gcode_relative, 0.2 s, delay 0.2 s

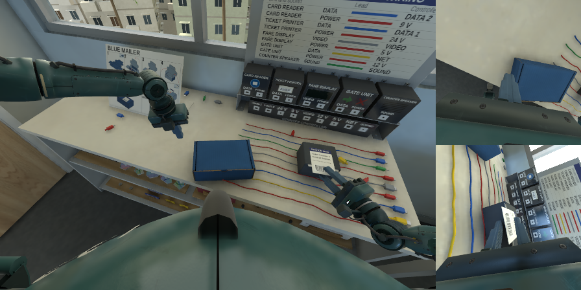R 405 -364 831, 94 30 -19, 21 -5 98, 26. L 527 135 895, 11 -15 -98, 2 -99 16, 0. Base. Head 0 50. Camera 106 0 1337, 64 0 -77, 0 -100 0

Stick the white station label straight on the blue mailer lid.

T1 G91 G1 X0.0 Y0.0 Z0.0 A0.2 B0.0 C0.0 S0.2
T2 G91 G1 X0.0 Y0.0 Z0.0 A0.0 B0.0 C0.0 S0.2
